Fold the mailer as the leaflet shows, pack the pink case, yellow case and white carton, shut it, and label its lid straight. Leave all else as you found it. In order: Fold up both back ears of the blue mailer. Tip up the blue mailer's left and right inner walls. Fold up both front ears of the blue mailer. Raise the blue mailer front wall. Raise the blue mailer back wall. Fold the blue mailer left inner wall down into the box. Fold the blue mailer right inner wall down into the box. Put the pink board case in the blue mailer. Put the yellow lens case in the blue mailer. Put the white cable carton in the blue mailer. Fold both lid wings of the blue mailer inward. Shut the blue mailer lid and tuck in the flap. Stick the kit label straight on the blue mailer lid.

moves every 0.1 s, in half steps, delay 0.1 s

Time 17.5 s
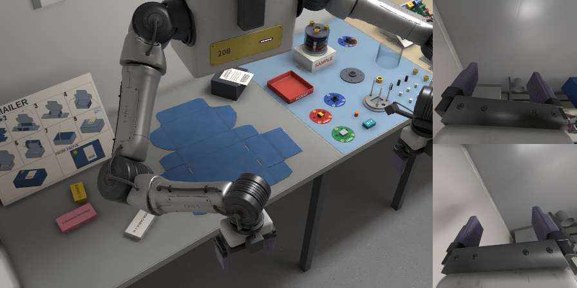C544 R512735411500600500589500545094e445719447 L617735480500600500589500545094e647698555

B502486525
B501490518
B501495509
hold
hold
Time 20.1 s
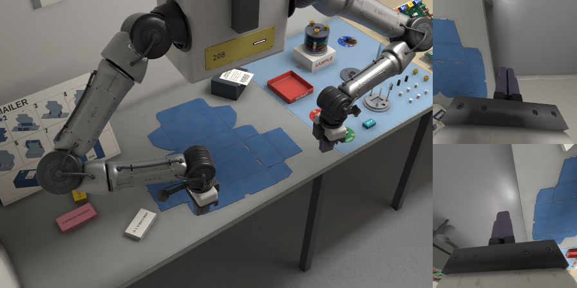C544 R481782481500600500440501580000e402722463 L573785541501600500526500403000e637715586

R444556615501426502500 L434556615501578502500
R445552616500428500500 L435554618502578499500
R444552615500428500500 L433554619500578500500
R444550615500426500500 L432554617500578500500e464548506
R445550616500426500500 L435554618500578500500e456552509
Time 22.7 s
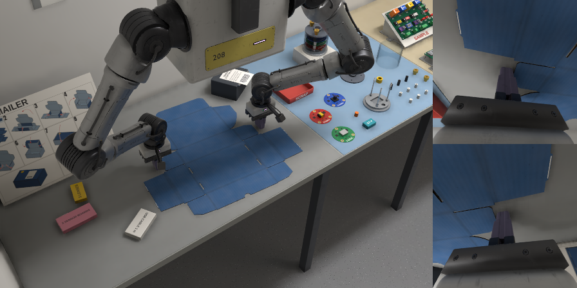C544 R442826560499600500412499452000e405745496 L533826610500600500413500451000e606744605

R502508499 L502508499
R502506499 L502506499
R500506500 L500506500
R500508500 L500508500
R500508500 L500508500
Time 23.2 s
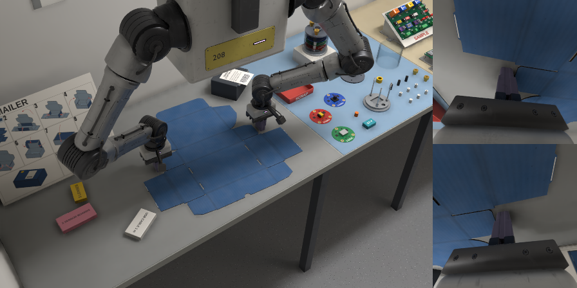C544 R443828560499600500412499452000e406746496 L533828610500600500413500451000e605744605

R500506500 L500506500
R500508500 L500508500
R500500500 L500500500
L500500500500500500500
hold
hold
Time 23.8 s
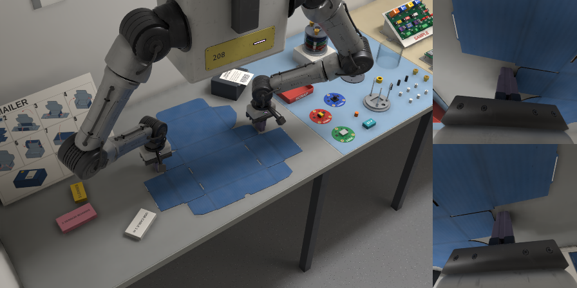C544 R443828560499600500412500452000e406746497 L533828610500600500413500451000e606745605

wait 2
R508500503 L495500498500502500500
R513500506499498498500 L489500494
R514500507 L486498493
R509498507 L487498494
R507492506 L492492497
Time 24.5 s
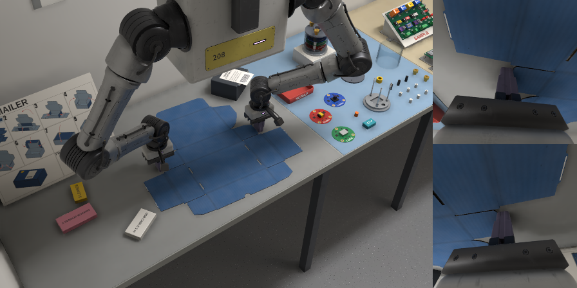C544 R445828561500600500413500451000e407747498 L531828608500600500412500452000e604746604

R506486504 L497486497
R508478503 L494478496
R508474503 L492476497
R511470506 L489470494
R514466509 L486466491
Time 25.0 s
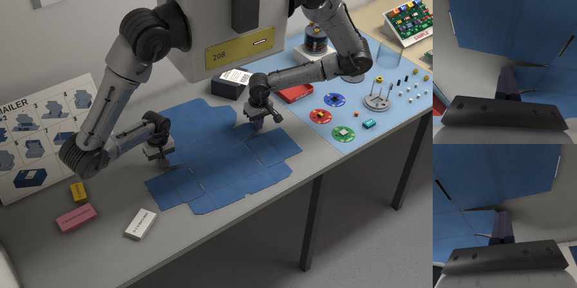C544 R446823562499600499413499451000e406746497 L530823608501600500412501452000e605745605

R522462513 L478462487
R527462515 L473464485
R535468518 L464468480
R543476522 L456476476
R552486529 L448488471
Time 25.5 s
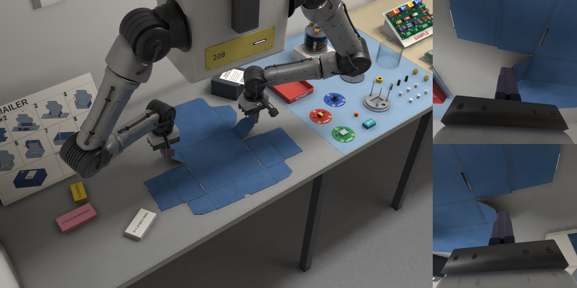C544 R452814565500600499413499451000e408748500 L524814605501600500412501452000e602746605

R557496529 L443498471
R555500530 L446500472e454530475
R553504531 L446504472
R550514528 L450514472
R546524523 L454522475
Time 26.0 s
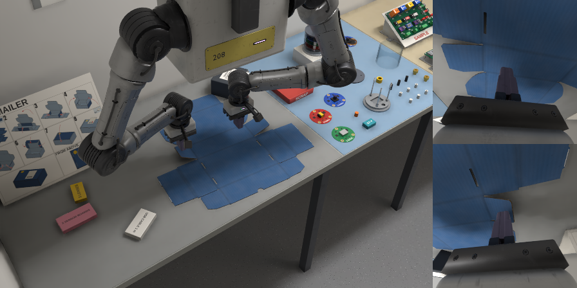C544 R466815573500600500413500451000e418755508 L510815597500600500412500452000e590754599

R538532519e542518518 L462532481
R533534517 L469536482
R524536512 L478536489
R514536509 L486536493
R508532503 L492532497
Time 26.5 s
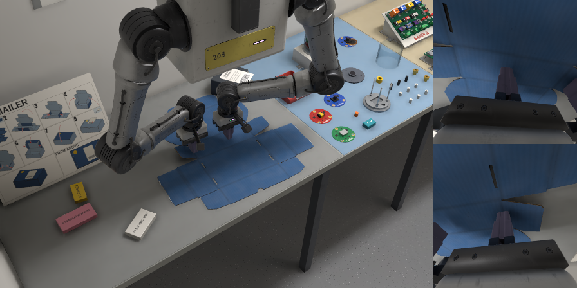C544 R473823577500600500413500451000e425758512 L503823593500600500412500452000e583757596

R505526502 L494526496
L497514497
R500500500 L500502500
R495476498 L505476502
R491452495 L509450505
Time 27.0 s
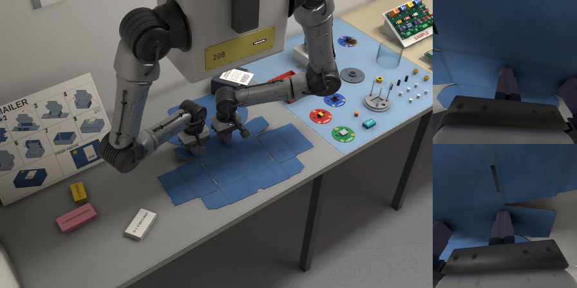C544 R474825577500600500413500452000e427759513 L502825593500600500412500452000e581758596

R481432490 L519430510
R472426483 L529424514
R460426469 L546426514
R454434454 L563436514
R445462432 L589462508
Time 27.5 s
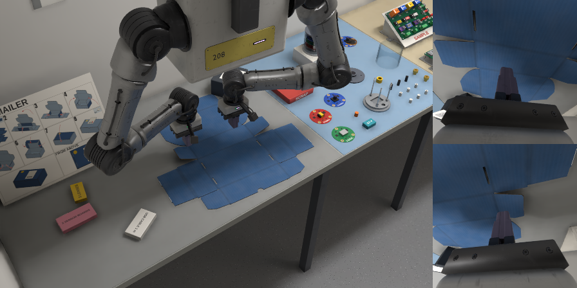C544 R466807571500600500413500451000e416754506 L511807596500600500412500452000e593753600

R437492411 L611490503e603444504
R433516395500500500500 L625514500
R430526394 L627528499
R432542400 L621544501
R436558405e466440436 L614558500
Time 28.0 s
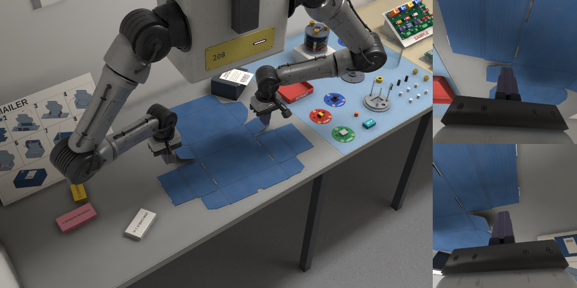C544 R449811546500600500413500451000e401738485 L541811597500600500412500452000e618736602

R443566411 L605566499
R449564421 L594564497
R461552440 L574552501
R472536457 L552536501
R487518477 L528518500
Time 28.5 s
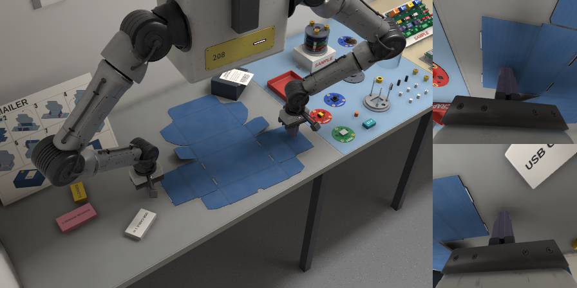C544 R438825528500600500413500452000e397729477 L563825597500600500412500452000e626727602

R494506491
hold
hold
hold
R511498528 L485500512
R525496557 L472500526
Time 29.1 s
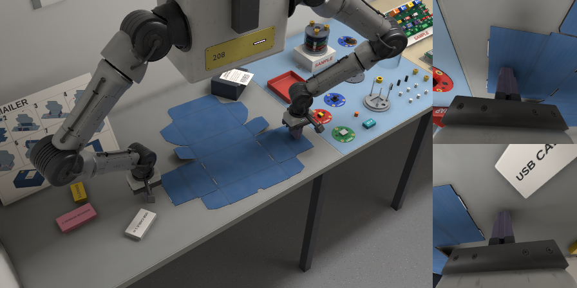C544 R437826527500600500413500452000e397730477 L564826597500600500412500452000e626727603

R535496583 L458498540
R541494591 L453498544
R542494595 L451498545e472526511
R543492597 L452498547
R542492595500502500500 L451496545
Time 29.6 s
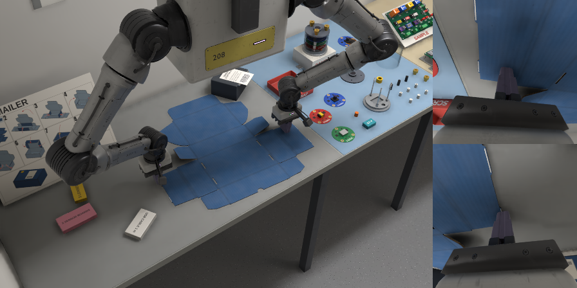C544 R446824549500600500413500452000e405743491 L553825607500600500412500452000e619733606

R542494589 L452498543
R539494571e540536551 L457498528
R534496549 L463498510
R527496526 L474496495
R516496513 L483496494
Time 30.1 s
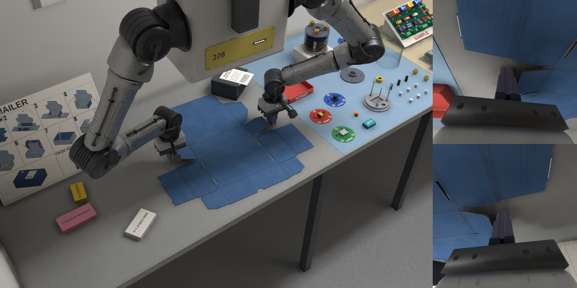C544 R456823567500600500412500452000e413752503 L542825614500600500412500452000e612738609

R511490506 L487486494
R514486507 L489478494
R517480510 L482470492
R522476513 L476468488
R531472518 L468466485
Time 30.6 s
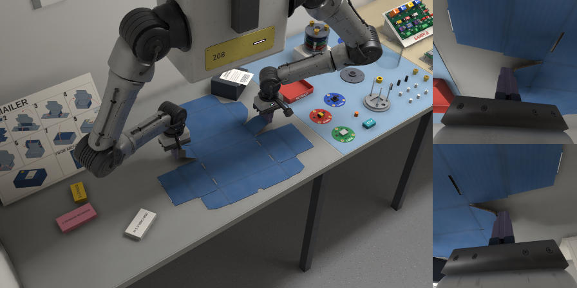C544 R459819569500600500412500452000e414753504 L538820612501600500412500452000e612738609

R539474521 L462470481
R547480526 L454476475
R552484527 L448484471
R553494526 L443494469
R554502528 L445504470e455538475
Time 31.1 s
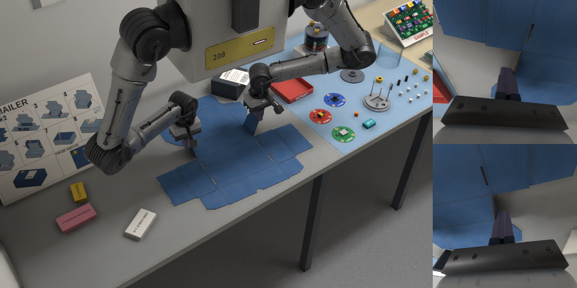C544 R470814575500600500412500452000e422757511 L527813606500600500412500452000e604744607

R552514527 L450514472
R546522525 L455524475
R539530521 L460532481
R531534518 L468536485
R524538512 L478536487
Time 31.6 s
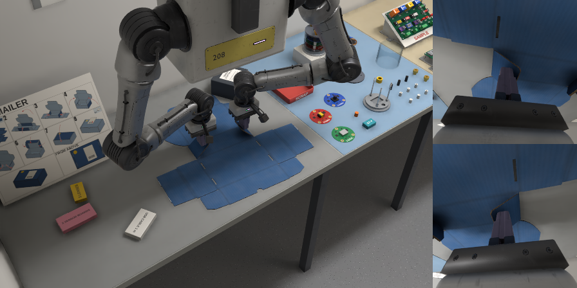C544 R482819581500600500412500452000e432760519 L516819600500600500412500452000e594752602

R516536507 L486536491
R508532503 L491532495
R503526501 L495526498
R503516501 L497514499
R500508500 L500506500
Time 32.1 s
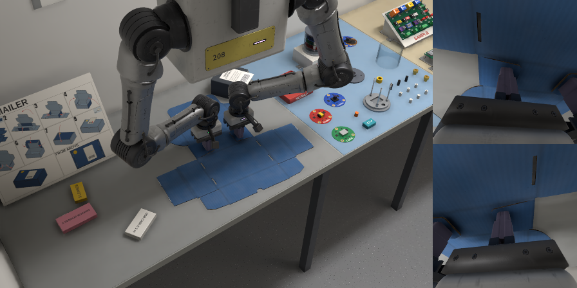C544 R485826583500600500412500452000e435761520 L513826598500600500412500452000e590754600

R497486499 L503486501
R492460497 L506458504
R484434491 L517432510
R472424483 L529424514
R462424470e461486462 L549426515
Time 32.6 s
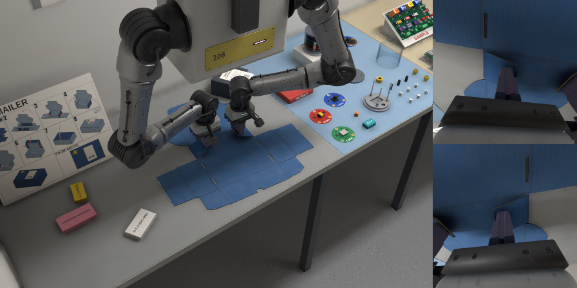C544 R482816582500600500412500452000e430760518 L515816600500600500412500452000e596751603

R453434452 L565434513
R443462428 L591460507
R435490412 L609490504e595430505
R429514397 L623514501
R430526394 L627526499
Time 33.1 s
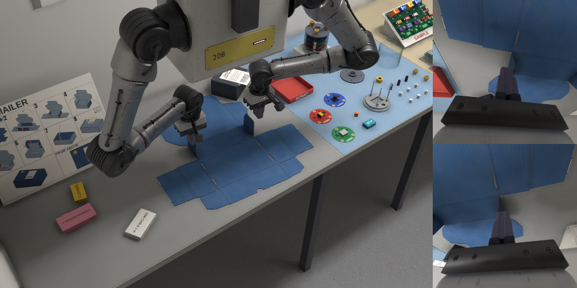C544 R469806566500600500412501452000e415752499 L536806602500600500412500452000e617735607

R432544398 L623542501
R436558403 L617558501
R442566409 L607566498
R449564419 L594564499
R459552441 L573552499
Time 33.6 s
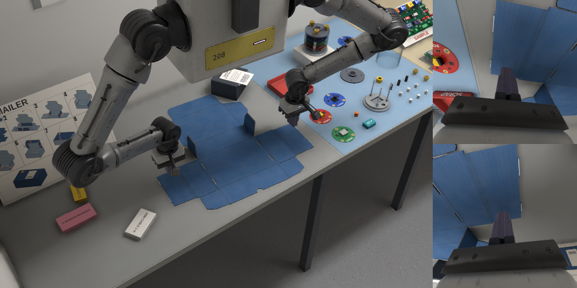C544 R453819540500600500412500452000e404739483 L566819602500600500412500452000e629720608

R473536459 L549536500
R485518478 L526518500
hold
hold
hold
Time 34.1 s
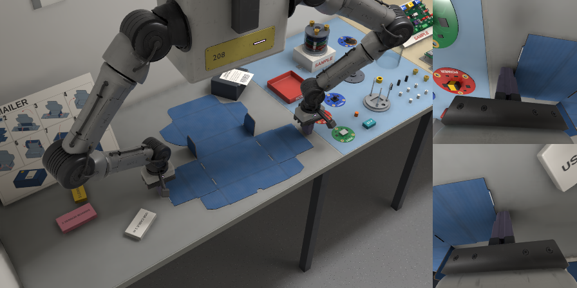C544 R447826533500600500412500452000e402736480 L575826602500600500412500452000e630719607

hold
R501506504 L497506497
R501512504 L494512496
R503514503 L494514496
R503510503 L495510498
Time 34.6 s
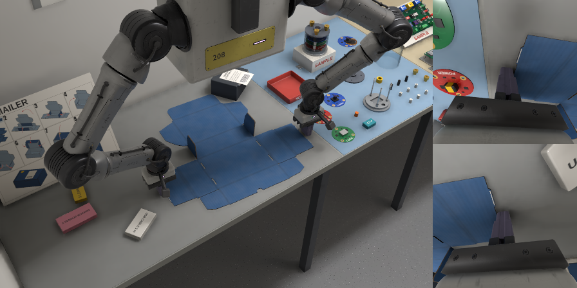C544 R448828533500600500412500452000e403737481 L574828602500600500412500452000e629721606

R508506503 L492506497
R510502504 L490502496
R508498503 L491498495
R506496504500500500500 L495496498
R506490504 L495490498
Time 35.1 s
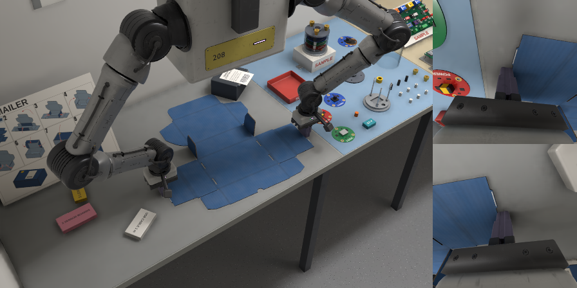C544 R449828534499600500412499452000e404738482 L573828601501600500412501452000e628722606

R506484504 L495486498
R508478503 L493480494
R509474505 L491474493
R514470507 L486468493e509488496
R516466509 L484466491
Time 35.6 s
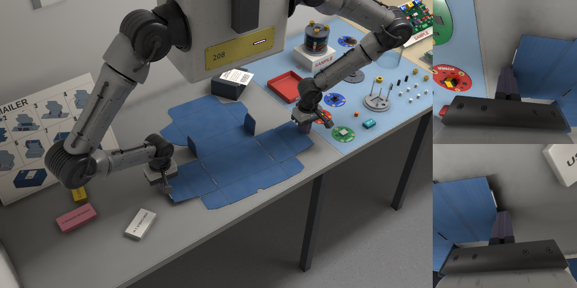C544 R450823534499600499412499452000e403737481 L572822601501600500412501452000e630719606

R524464512 L478464487
R530464516 L470464484
R538468519e520516501 L464468480
R541476522 L459476478
R546486523 L454486475
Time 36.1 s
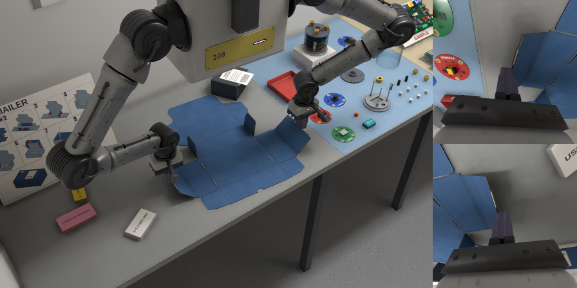C544 R455813538499600499412498452000e405738481 L567814598502600501412502452000e631718606

R546496525 L451496474
R541498522 L454498475
R533498519 L456500476
R525498514 L467502483
R514498507 L483502490
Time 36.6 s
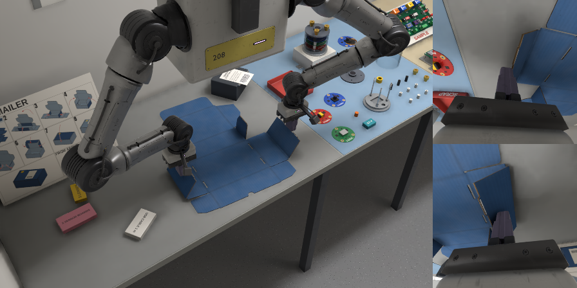C544 R465813543500600500412500452000e412745485 L557812593501600500412501452000e627726602

R489498494 L508500503
R467498481 L530498516
R453498474 L546500523
R450500472 L549502526
R454502477 L546500525
